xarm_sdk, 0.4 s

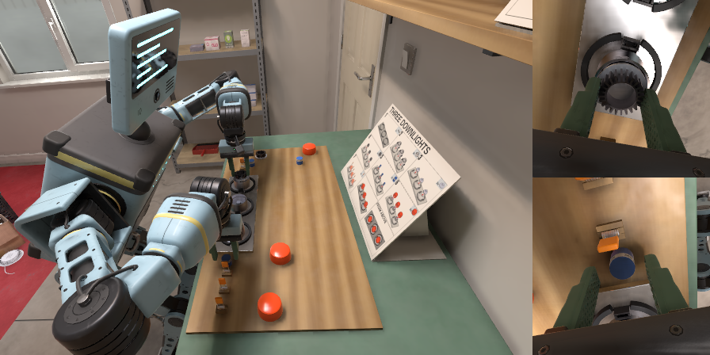R 386 -219 49, 0 0 -100, -100 -1 0, 46. L 398 119 82, 0 0 -100, -100 -4 0, 41. Base. Camera 552 -724 643, -6 82 -57, 100 2 -8
right.set_servo_cartesian([385.9, -219.1, 48.6, -179.9, -0.1, -89.4])
right.set_gripper_position(352)
left.set_servo_cartesian([398.1, 118.5, 82.0, 179.7, -0.1, -87.9])
left.set_gripper_position(314)
base.move(0.0, 0.0, 0.0)

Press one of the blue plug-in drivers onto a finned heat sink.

right.set_servo_cartesian([385.8, -219.2, 39.8, -180.0, -0.1, -89.9])
left.set_servo_cartesian([398.2, 118.6, 69.7, 179.8, -0.1, -88.0])
left.set_gripper_position(237)
